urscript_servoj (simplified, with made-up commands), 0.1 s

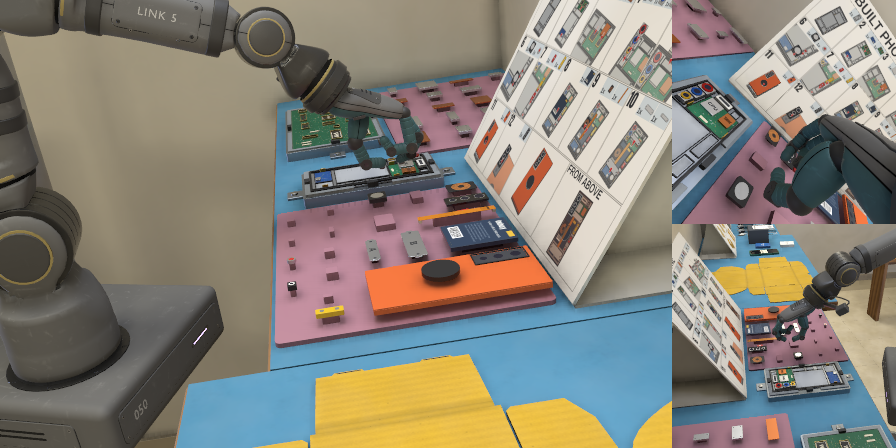R joints -28 -6 -2 118 -10 26 13, 451 184 55, 10 4 -99, 94 32 11, 5, tips 15 27 91, 15 52 92, 6 37 62. Torso joints 367. Base. Camera 667 -633 352, -32 86 -39, 95 28 -14
servoj([-0.4823, -0.1126, -0.0411, 2.0582, -0.1736, 0.4524, 0.2348])
rq_move(240)
set_thumb([0.015, 0.027, 0.091])
set_index([0.015, 0.052, 0.092])
set_middle([0.006, 0.037, 0.062])
set_torso([0.367])
set_base([0.000, 0.000, 0.0000])

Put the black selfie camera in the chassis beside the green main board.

servoj([-0.4745, -0.2408, -0.1983, 2.1669, -0.0080, 0.4863, -0.0635])
rq_move(238)
set_thumb([0.014, 0.027, 0.090])
set_base([0.000, 0.000, -0.0001])
